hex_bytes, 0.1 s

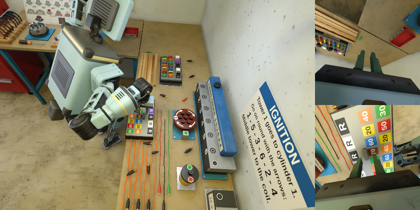R -32 823 539, -1 100 -1, -100 0 4, 32. L -187 648 1198, 43 90 10, -24 1 97, 18. Base. Camera 912, 5 81 58, 100 -6 0

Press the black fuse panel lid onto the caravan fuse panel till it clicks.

800800800800800800B66800800800800800800D71800800800
